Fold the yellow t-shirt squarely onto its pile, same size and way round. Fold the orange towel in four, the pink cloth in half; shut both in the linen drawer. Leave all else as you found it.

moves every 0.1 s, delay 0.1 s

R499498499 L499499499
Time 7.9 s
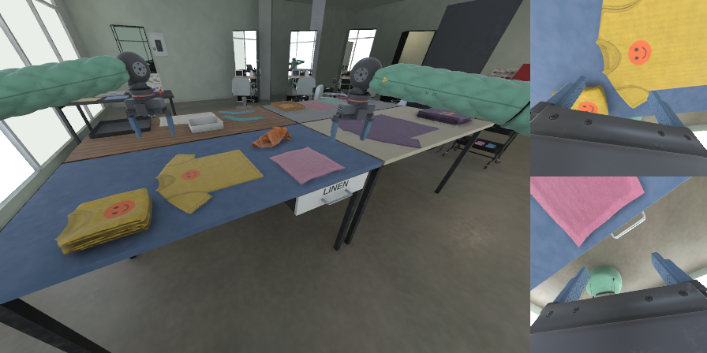C534 R578571406500600500599500511110e663534314 L397568412500600500599500511110e333532303 E493533

R499497499 L499497499
R500493499e496496506 L500493499e504497506
R500488499e496490506 L500488498e504491506
R499482498e496484506 L500483498e504486506
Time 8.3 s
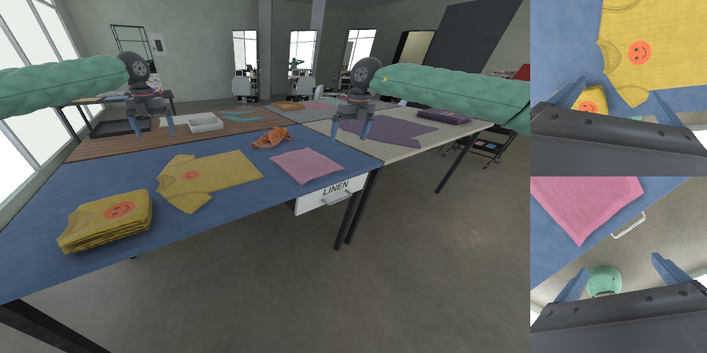C534 R578571406500600500599500511110e663535314 L398567412500600500599500511110e333533303 E493533

R499478498e495481506 L499479498e504483506
R499475499e495479506 L499475499e505481507
R499472499e495478506 L499472499e505480507
R500476499e495480506 L500476499e504481507
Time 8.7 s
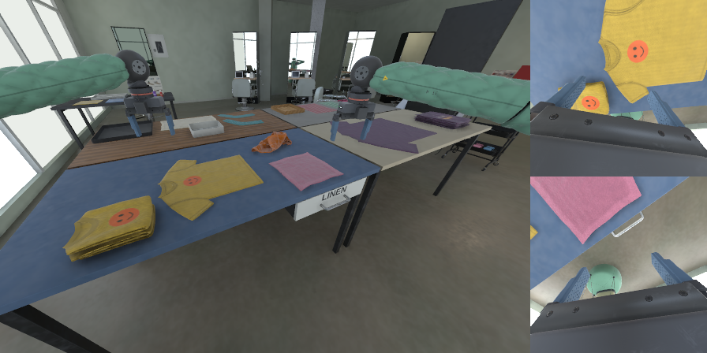C534 R578570406500600500599500511110e663535314 L397566411499600500599501511110e333533303 E493533

R500477499e495480506 L500478499e504481506
R500477499e495480506 L499478499e504482506
R499478499e495480506 L499478499e504482506
R499480498e496481506 L500481498e504483506
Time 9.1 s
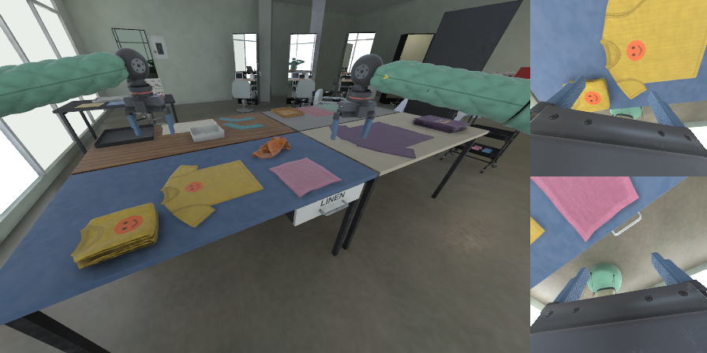C534 R578569406500600500599500511110e663535314 L397565411500600500599500511110e333532303 E493533

R499479498e496481506 L500480498e504483507
R500477499e495479506 L499477499e504481507
R500477499e495479506 L499477499e504481507
R499477498e495479506 L499478499e504481507
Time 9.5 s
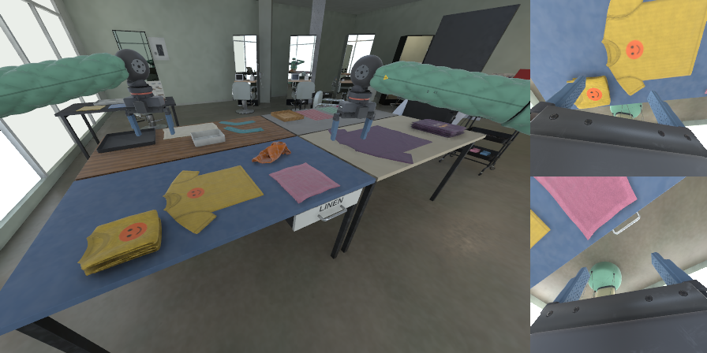C534 R578570406500600500599500511110e663535313 L397566411499600500599501511110e333532303 E493533

R499475498e495478507 L500476499e505480507
R499476499e495479507 L500477498e505480506
R499478499e495480507 L500478498e505481506
R499480498e495481506 L499479499e504483507
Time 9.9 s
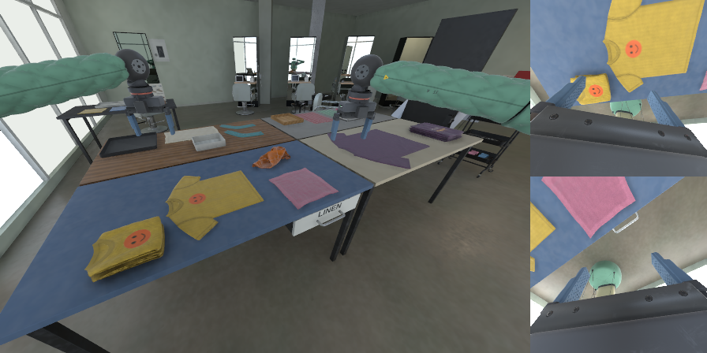C534 R578569406500600500599500511110e663535313 L398566411499600500599501511110e333532303 E493533

R500478498e495480506 L499478499e505482507
R500479499e495481507 L499480499e504483507
R499479499e495481507 L499479498e504483507
R499478499e495479507 L499479498e504481507
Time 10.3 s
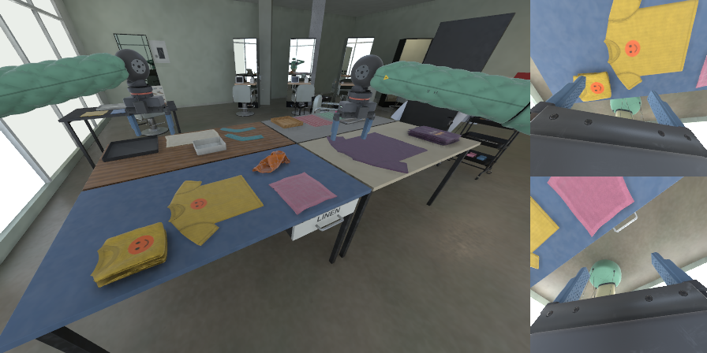C534 R578570406500600500599500511110e663535313 L397566411499600500599501511110e333532303 E493533

R499480498e495479506 L500481498e504481507
R499486498e495485506 L500487498e504487507
R500492499e495492507 L499492499e505494507
hold
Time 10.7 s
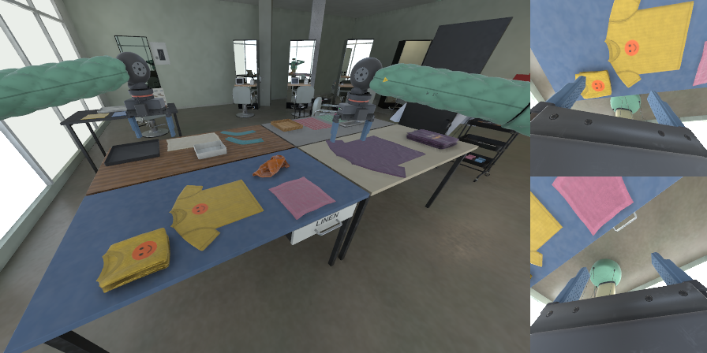C534 R578571406500600500599500511110e663535313 L397568411499600500599501511110e333532303 E493533

R499498499
hold
hold
hold
B501500501
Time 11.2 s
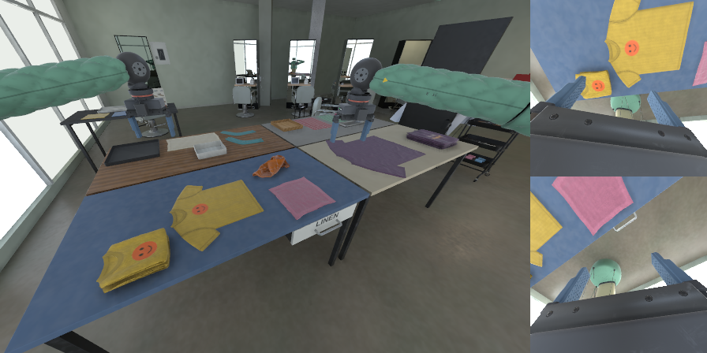C534 R578571406500600500599500511110e663534313 L397568411499600500599501511110e333532302 E493533

B504499504
B508497509
B512496514
B516495519
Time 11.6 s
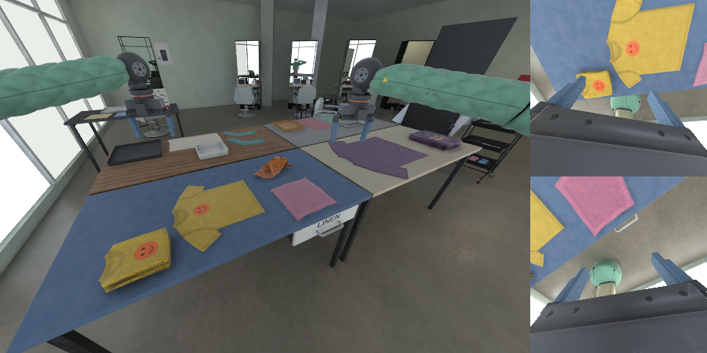C534 R578571406500600500599500511110e663534314 L397567412499600500599501511110e333532304 E493533

B520494524
B523494528
B525493530
L499498497 B528492533
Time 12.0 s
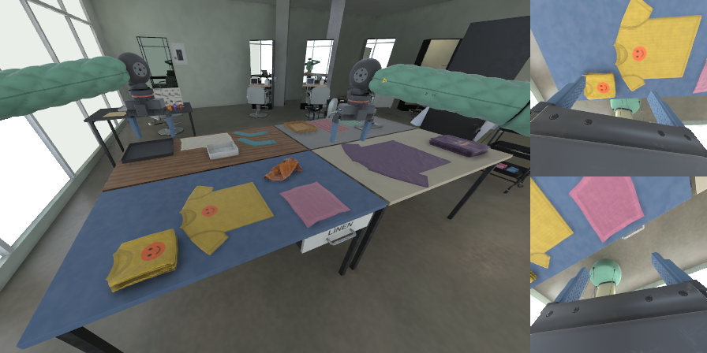C534 R578571406500600500599500511110e663534313 L397568412499600500599501511110e333532303 E493533

B530492535
B530492536
B530492536
B529492535
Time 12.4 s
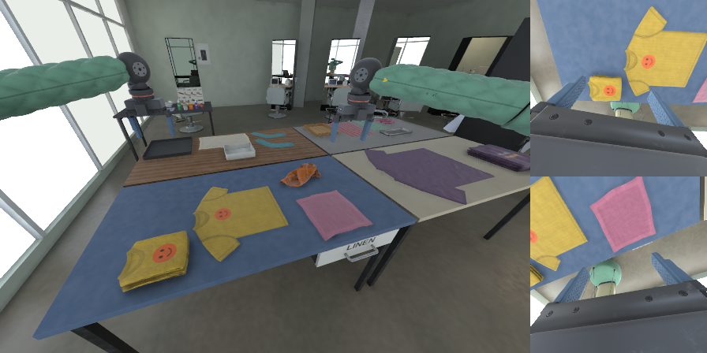C534 R578571406500600500599500511110e663534313 L397568411499600500599501511110e333532303 E493533

B527492532
B526492531
B523493527
B520494524
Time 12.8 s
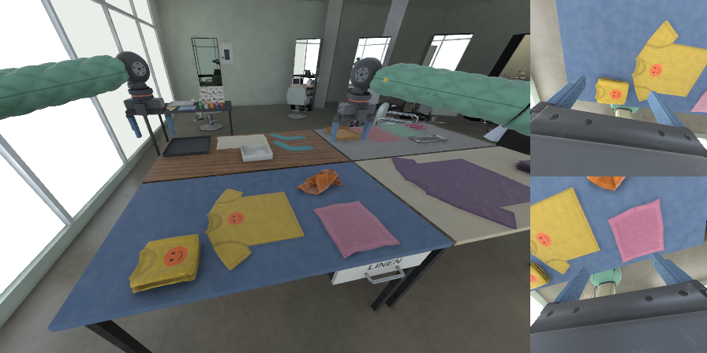C534 R578571406500600500599500511110e664534312 L398568411500600500599500511110e333532302 E493533

B517495520
B513497515
B508498509
B503499504
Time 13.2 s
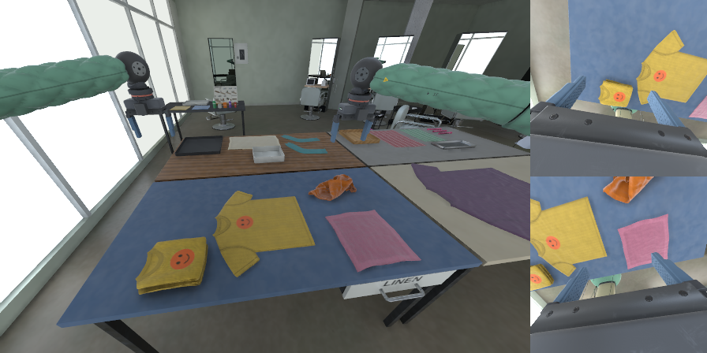C534 R578571405500600500599500511110e663534312 L398568411500600500599500511110e333532302 E493533

hold
hold
hold
hold
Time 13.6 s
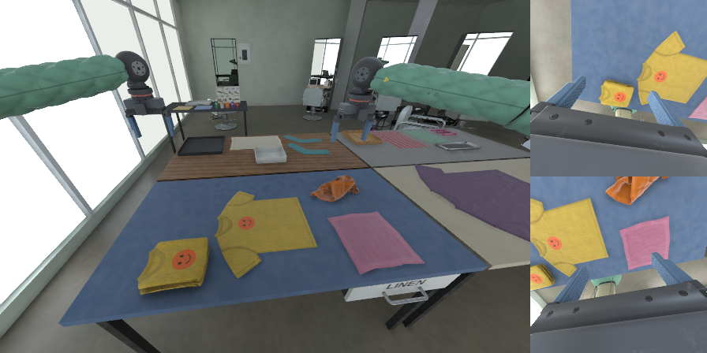C534 R578571405500600500599500511110e664534313 L398567411500600500599500511110e333532302 E493533

R496502504500503500497 L504503501500503500497
R492505507500508500492 L509506501500508500492
R488508510500512500500 L514510502500512500500
R486511512500515500494 L518514502500514500494
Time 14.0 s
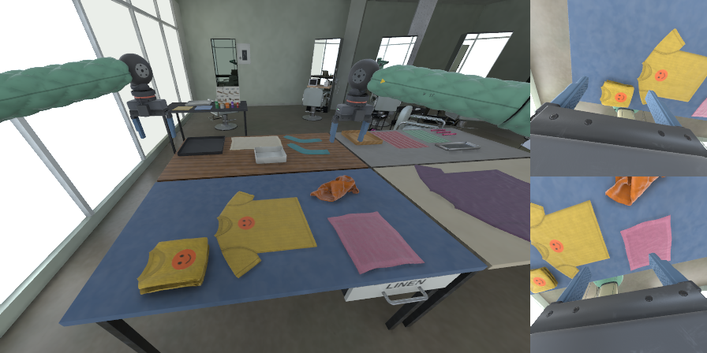C534 R577573408500600500600500505102e662534315 L400569411499600500600501505102e334532304 E493533

R485514513500516500500 L520517502500516500500
R484516513501516500494 L520518503500517500494
R485517513501516500500 L519519503501517499500e512509517
R485517511500516500495e482501520 L518520502501516499495e512509516
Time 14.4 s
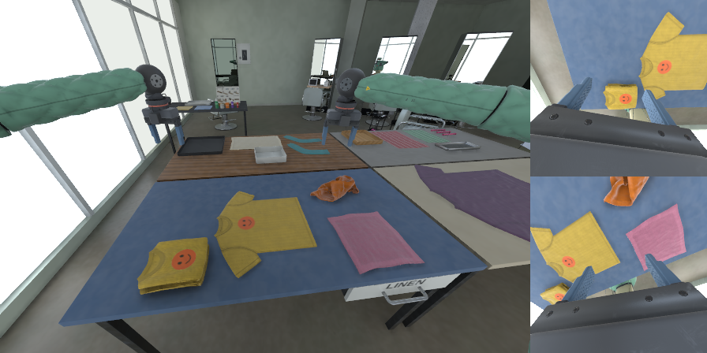C534 R571578413500600499599500485090e657535321 L407576413499600500599501484090e337536309 E493533

R485519510500516500500e482501519 L517520502500516500500e512511517
R485520510501516500494 L517522502500516500494e513513518
R487522510501516500500 L517524503500516500500e512513516
R487522510500516500495 L517525503500516500495
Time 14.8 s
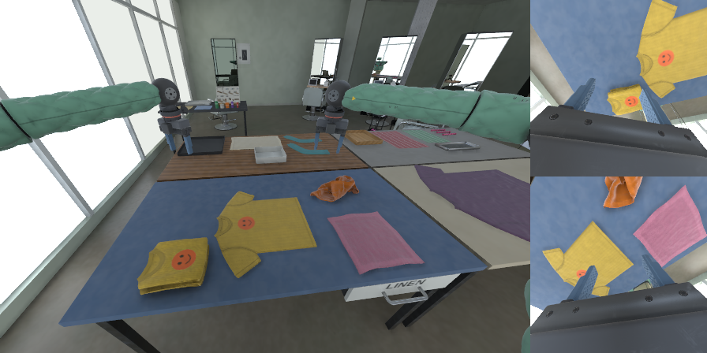C534 R564588419500600500591500458079e652535326 L416587415500600500591500458079e340539313 E493533

R487524509500517500500 L517524502500516500500
R487524508500516500494 L515525501500516499494
R486525507500516500500 L515527501501517499500
R487526506501516500495 L515528501501516500495
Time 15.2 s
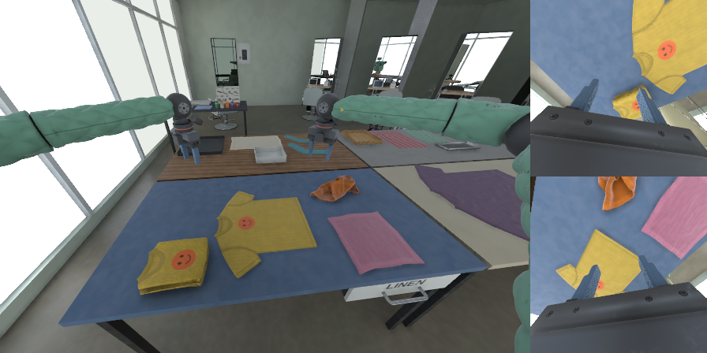C534 R559600424500600499577500437068e647538332 L424598416500600500577500437068e343544317 E493533

R488527506501517500500e483509517 L515528502500516500500e515515515
R489527505500516500494 L514528502500516500494e514514515
R489528504500516500500 L514529501500516500500e514518515
R488529504501516500494 L514531501500516500494e514518514
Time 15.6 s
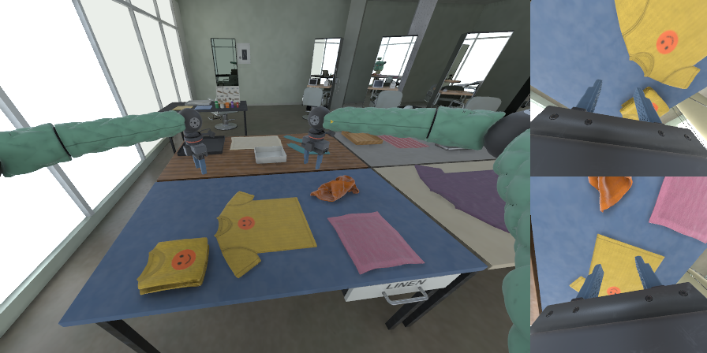C534 R554611427500600499562500421057e643541337 L430610417500600500562500421057e346550321 E493533

R489529503501516500500 L513530501501516500500
R489529502500516500495 L513530501501517500495
R489529501500516500500e483514515 L513530501500516499500
R490530500500516500494e482512515 L512531501500516499494
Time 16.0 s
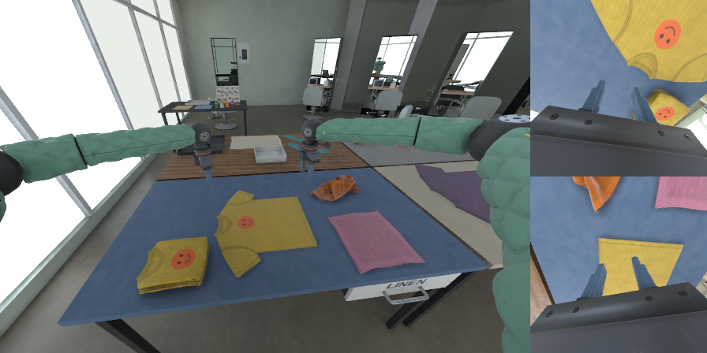C534 R550623429500600500540500408046e638546341 L436623418499600500540500408046e350556325 E493533

R491530500501516500500 L511532500500516500500
R491532498501515500500 L512533500500515500500
R490533498500510500500 L512535500500509500500
R491535498 L510535500501503500500e515521511
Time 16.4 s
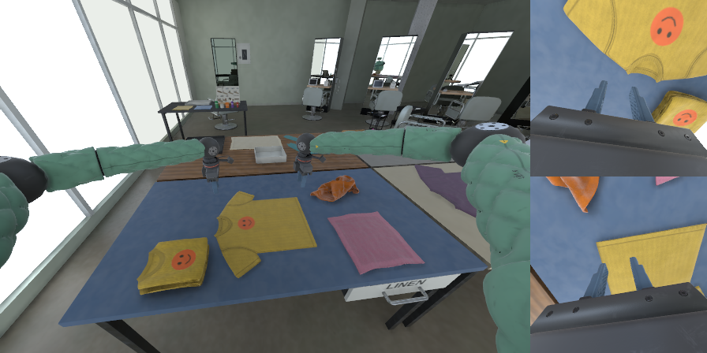C534 R545640430500600500514500401040e634551344 L442640419500600499513499401040e354564329 E493533

R491538498e482522513 L509539500e516521511
R492539498501500500500 L509539500
R493532498 L507533499
R496525497 L505524499
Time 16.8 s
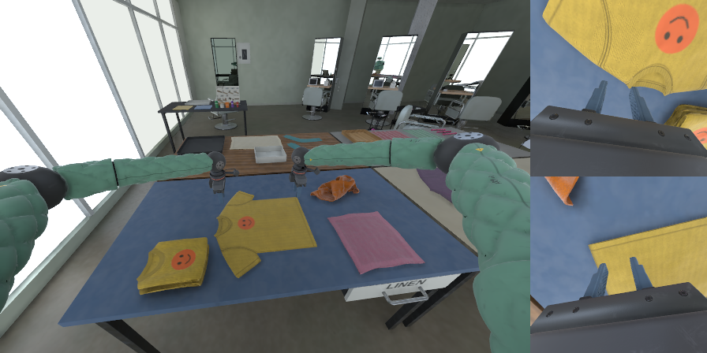C534 R541657429500600500511500401040e630559348 L447657419500600500511500401040e359572331 E493533

R497511498 L503511499
hold
hold
hold
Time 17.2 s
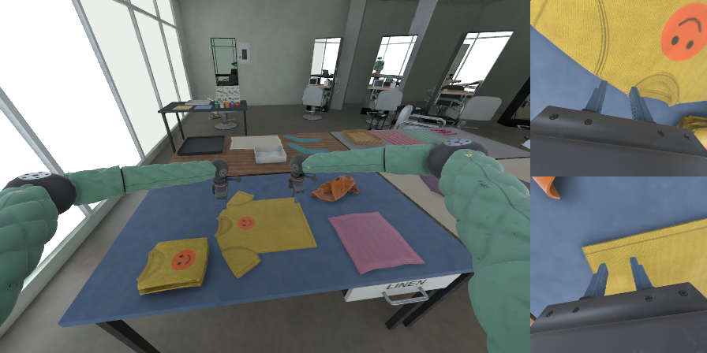C535 R540664429500600500511500401040e628562348 L448664419500600500511500401040e360576332 E493533

hold
hold
R499498499 L499498499
R499497499 L498497498
hold
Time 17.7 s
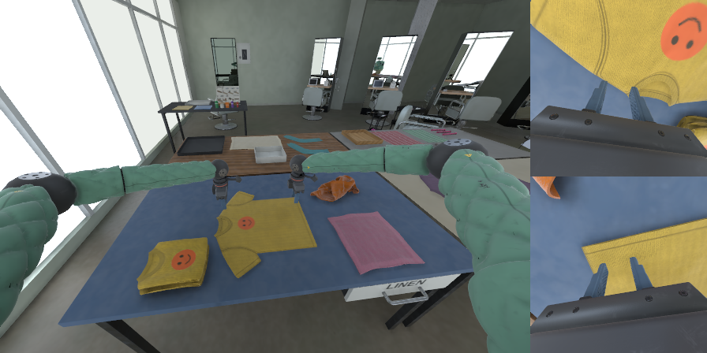C534 R540664429500600500511500401040e628562349 L448664419500600500511500401040e360576332 E493533

R499497499
hold
hold
R500501498 L500502499
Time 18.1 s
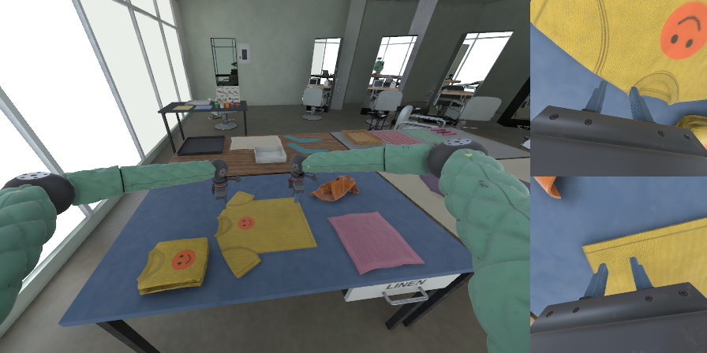C534 R540664429500600500511500401040e628562349 L448664419500600500511500401040e360576332 E493533

R501505498 L500505499
R501509498 L499509499
R502511499 L499511499
R502512499 L499512498e509509505
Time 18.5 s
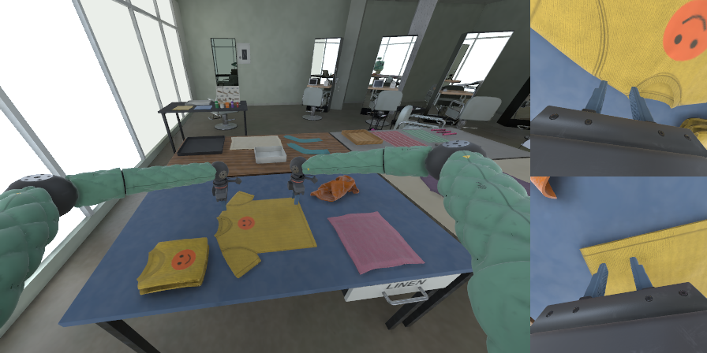C534 R541667429500600500511500401040e628564349 L448667419500600500511500401040e361577332 E493533

R502511498 L500511498
R501509498 L500509498
R501506498 L500507498
hold
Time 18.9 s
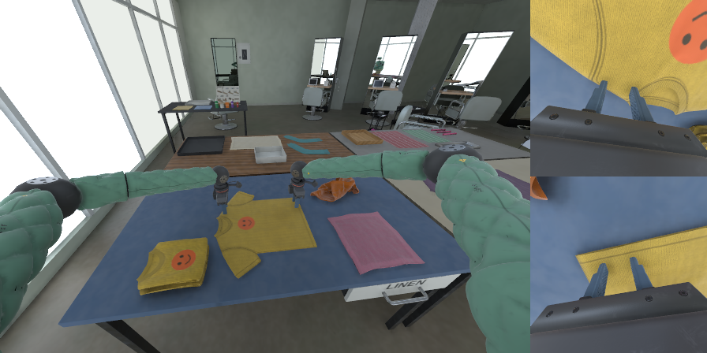C534 R542673429500600500511500401040e628567349 L448673419500600500511500401040e361579332 E493533

hold
R499498499
L499499499
hold
R500500499 L499500499
R500501499 L499501499
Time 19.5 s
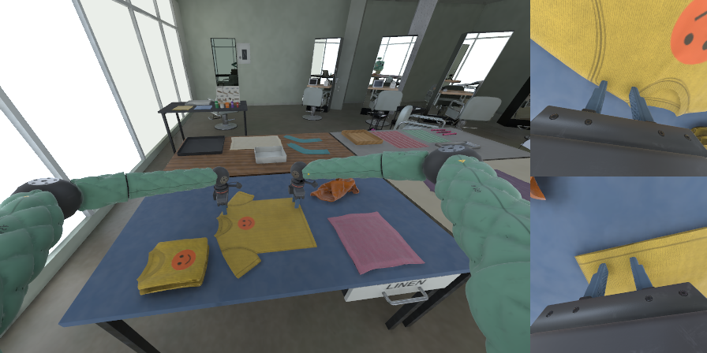C534 R542673429500600500511500401040e628567349 L448673419500600500511500401040e362580332 E493533

R499501499 L500502498
R499501499 L500502498
R499501498 L499501499
R500501499 L499501499
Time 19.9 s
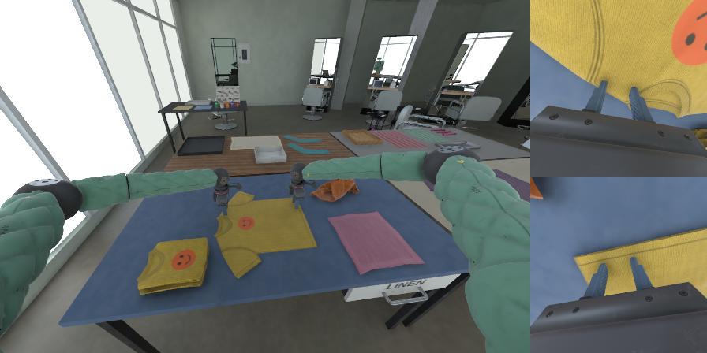C534 R542674429500600500511500401040e628568349 L448675418500600500511500401040e362581332 E493533

R500501499 L499501499
R500501499500500500495 L499502499499500500494
R499501499 L500502499
R499502499500500500494 L500502499
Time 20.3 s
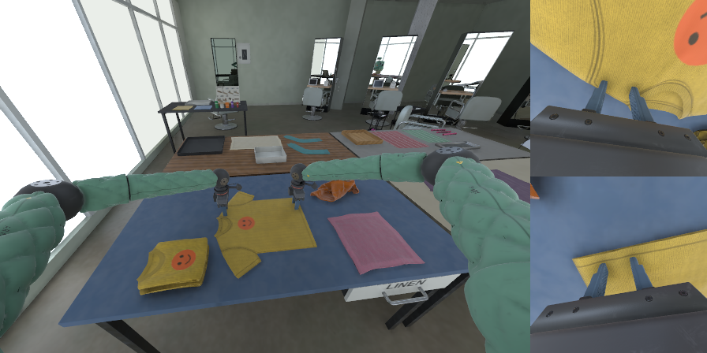C534 R542676429500600500511500401040e628568349 L448676419500600500511500401040e362582333 E493533

hold
R500502499500500500495 L499502499500500500495
hold
R500502499500500500494 L499502499500500500494
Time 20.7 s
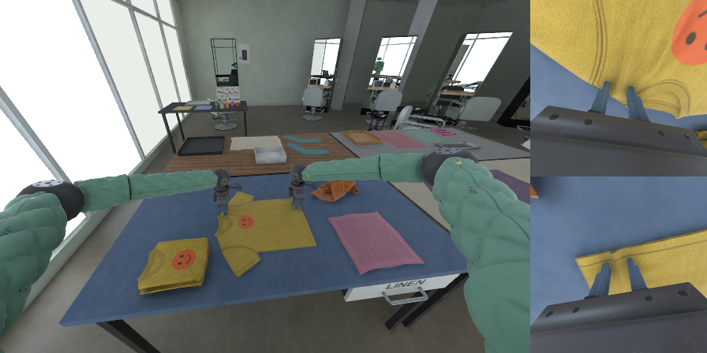C534 R542676429500600500511500401030e627569350 L448676419500600500511500401030e362582333 E493533

R500501499
R500501499500500499495 L500502499500500500495
hold
R500501499500500500495 L499501498500500500495
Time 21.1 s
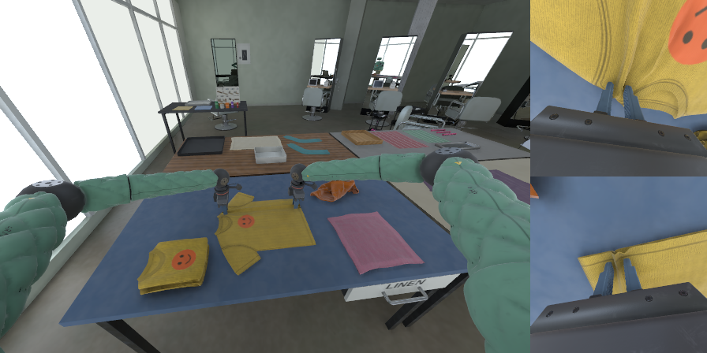C534 R542676429500600500511500401019e627569350 L448676419500600500511500401019e362582333 E493533

hold
R500501498500501500495 L500501498500501500495
hold
R500501498500500500496 L499502499500500500497
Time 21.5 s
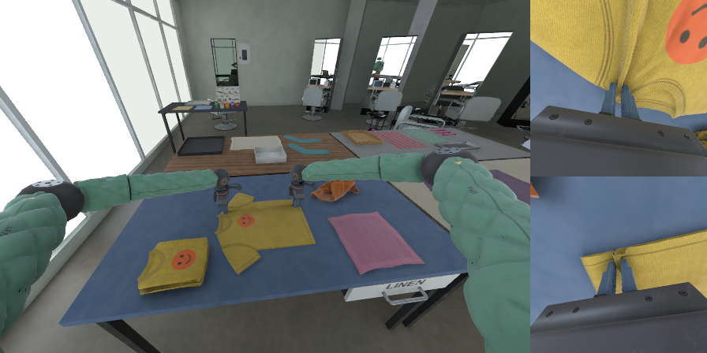C534 R542676429500600500510500401010e627569350 L448676419500600500511500401010e362582333 E493533

hold
L499501498
hold
hold
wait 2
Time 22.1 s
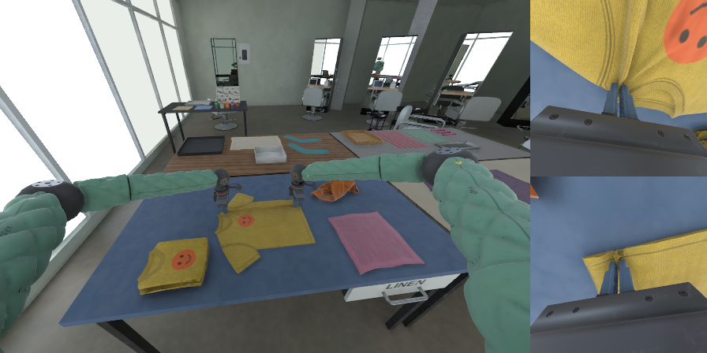C534 R542676429500600500510500401005e627569350 L448676419500600500511500401006e362582333 E493533

L499502499
hold
hold
L499501499
hold
hold
hold
R500502499 L499502498
hold
R500501498
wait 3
L499501499
hold
hold
L500502498
hold
hold
L499501499
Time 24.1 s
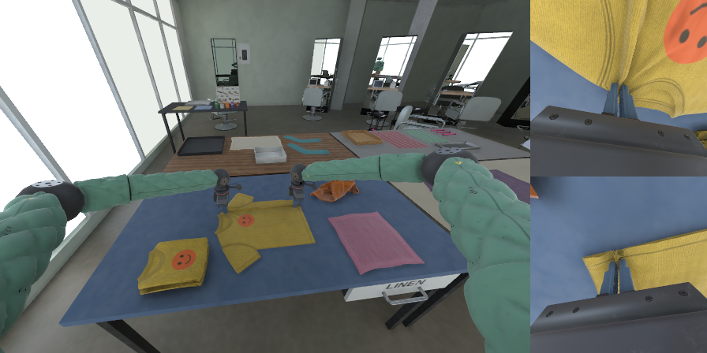C534 R542676429500600500510500401005e627569350 L448676419500600500511500401006e362582333 E493533

hold
hold
L499502498
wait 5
R500502499 L499501499
hold
R500501499 L500502499
hold
hold
hold
hold
L499501498
hold
hold
L500502499
hold
hold
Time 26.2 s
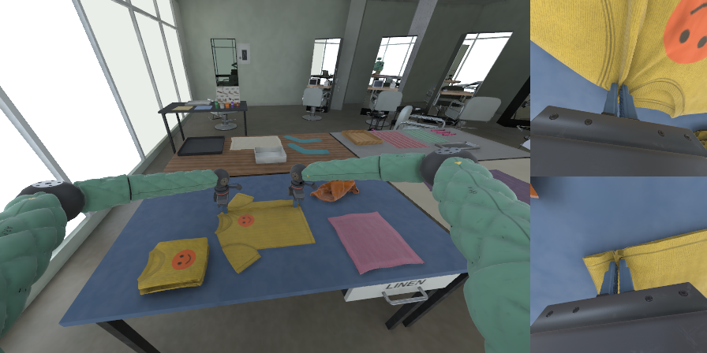C534 R542676429500600500511500401005e627569350 L448676419500600500511500401006e362582333 E493533

hold
L499501498
hold
L499502499
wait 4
L500501499
hold
hold
hold
R501495498 L499496498
R501489497 L499489497
R501480496 L499480496501500500495
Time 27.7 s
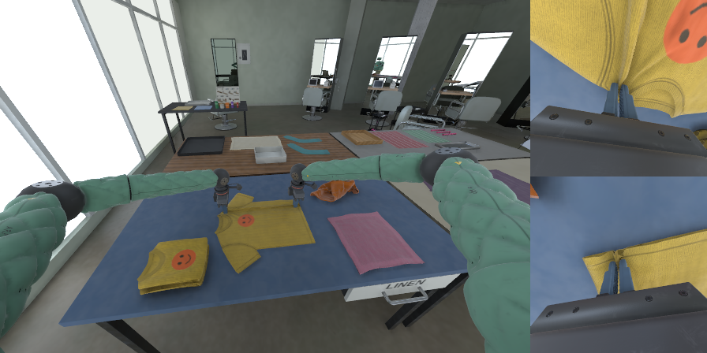C534 R542676429500600500511500401005e627569349 L448676419500600499511499401005e362582333 E493533

R501473495 L499473494
R501471493 L500471492
R501472492 L500473492
R500473492 L500474492e500491501
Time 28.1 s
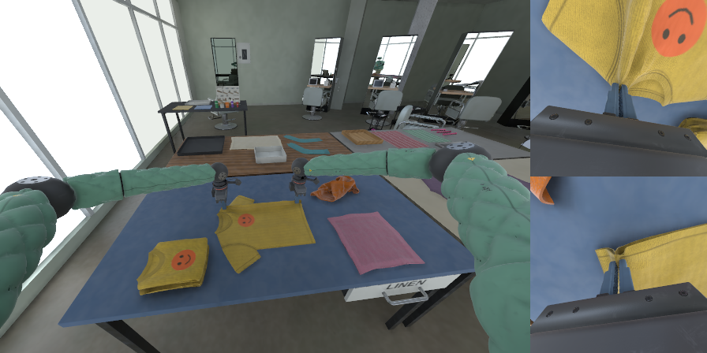C534 R542666427500600500511500401005e631564347 L448666416500600500511500401003e359578331 E493533

R500474491 L500474491e500490501
R501474490 L500474489e500491501
R501473489 L501473489e499492500
R501474487 L501474488e499491500
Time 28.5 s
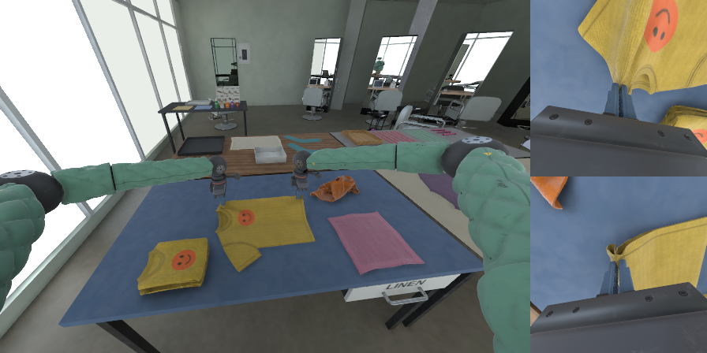C534 R543656424500600500510500401005e635559344 L448657414500600500511500401003e356572329 E493533

R500474487 L501474487
R501475487e499491500 L500475486
R501475486 L501477486
R501476485 L501477485
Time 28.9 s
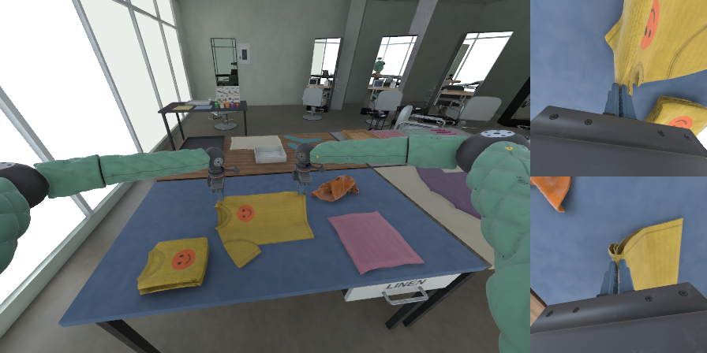C534 R543644418500600500510500401005e639553341 L449644408500600500511500401003e352566327 E493533

R501477485 L501477484
R501481487 L501481487
R500486490 L500487491
R500493494 L500493495
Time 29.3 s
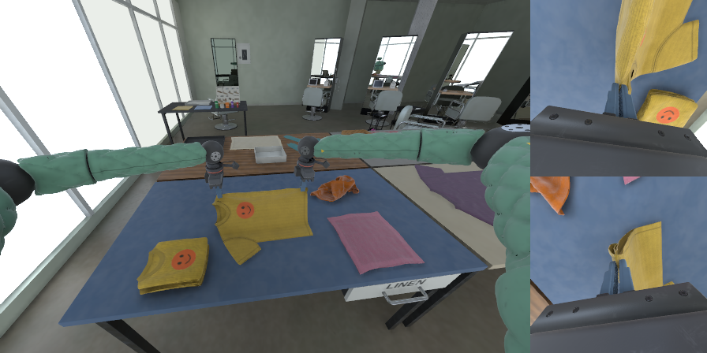C534 R544635413500600500510500401005e643549338 L450635402500600500511500401003e350562325 E493533

L499497498
hold
hold
hold
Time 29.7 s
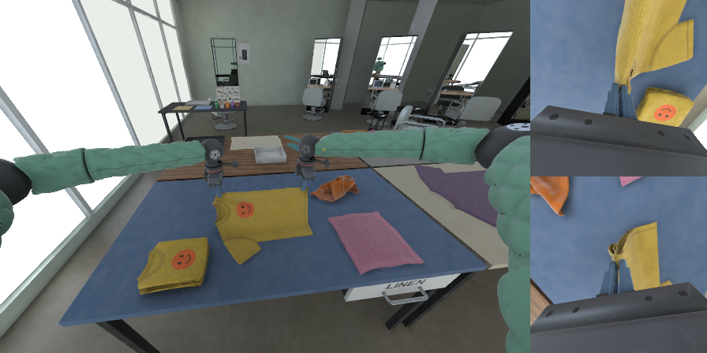C534 R544633412500600500510500401005e643549337 L450633401500600500511500401003e349561325 E493533

hold
R499498498 L499498498
R499498498
hold
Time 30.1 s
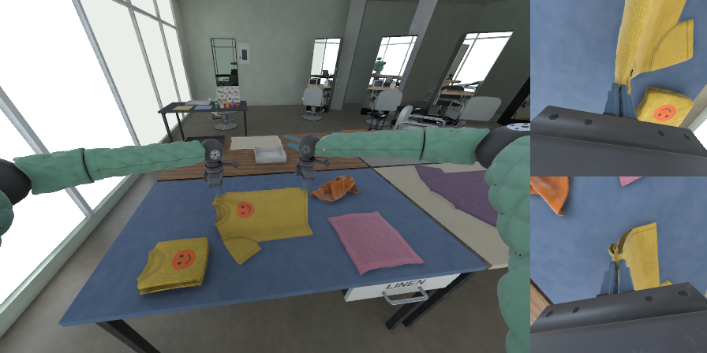C534 R544633411500600500510500401005e643549337 L450633401500600500511500401003e349561325 E493533

L500499498
hold
hold
L499498499
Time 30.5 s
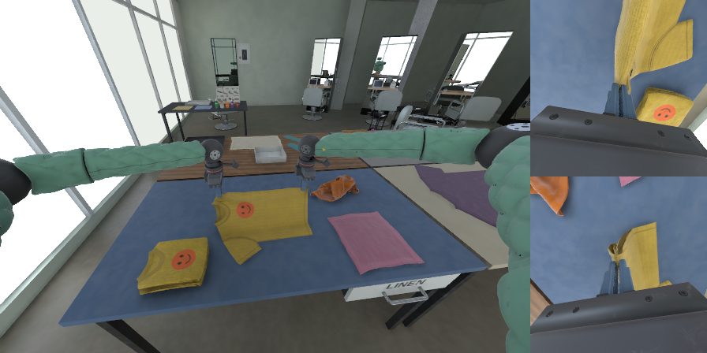C534 R544633411500600500510500401005e643549337 L450633401500600500511500401003e349561324 E493533

hold
hold
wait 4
R499501502498500499500 L499502503499500500500
R499504507497500499500 L498505507497500499500
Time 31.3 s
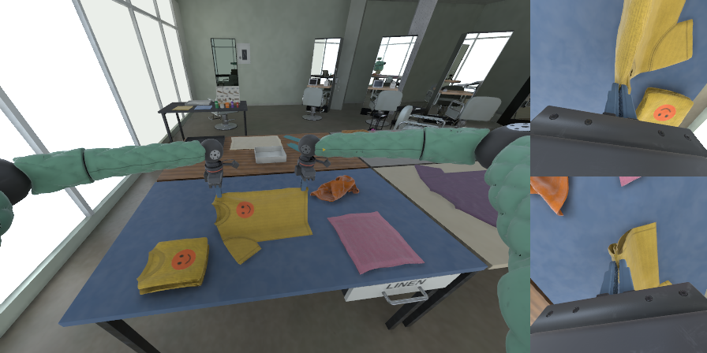C534 R544633411500600499510500401005e643549337 L450633401500600500511500401003e349561325 E493533

R498508512495500499500 L498508512494500499500
R497510515493500499500 L497510515493500499500e518508515
R497511516493500499500e472509521 L497512516493500499500
R497511515493500499500 L497512516493500499500
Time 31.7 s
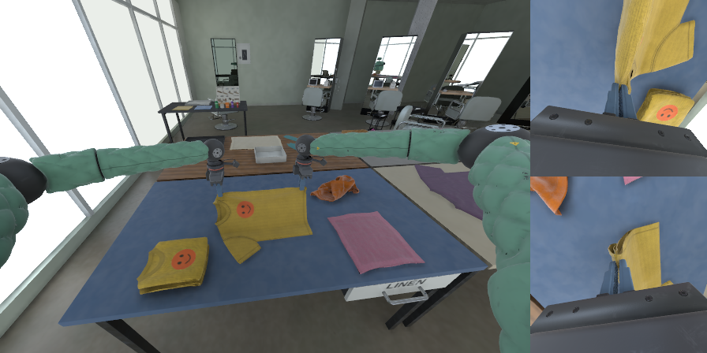C534 R544637417501600492510492401005e638551342 L449637406501600492511492401003e353563328 E493533

R497511514494500499500 L497512515494500499500
R497513514495500499500 L498513514495500499500
R498513514496500499500 L497512514496500500500
R498513514496500499500 L497513514495500500500
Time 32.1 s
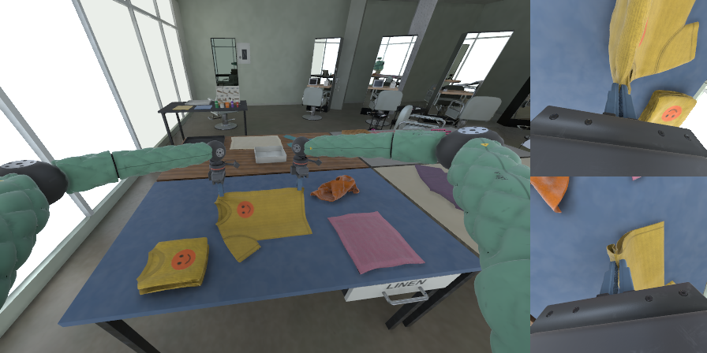C534 R543644424502598481510481402005e630554347 L448644414503598481510481402003e360567332 E493533

R498513515495500499500 L497514514495500499500
R497513515495500499500 L498513515495500499500
R497513514495500499500 L497514515496500500500
R498513514495500499500 L497514514496500500500
